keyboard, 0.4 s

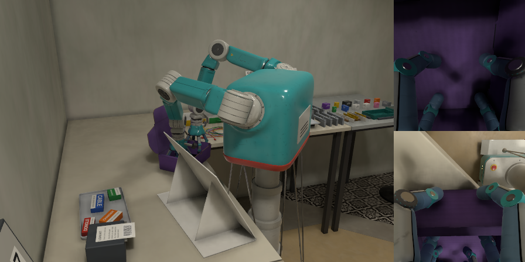R -11 679 1630, -2 100 -4, 28 -3 -96, 62, tips 0 -35 123, 36 0 123, 0 41 123, -42 0 123. L -93 703 1506, -1 100 1, 25 1 -97, 66, tips 0 40 123, 37 0 123, 0 -40 123, -39 0 123. Base. Camera 1538, 0 34 94, 100 1 0

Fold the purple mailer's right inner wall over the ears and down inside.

R> d2 f8 w3 i1 l1 x6 thumb 0 6 0 index -5 0 0 L> index 1 0 0 ring -1 0 0
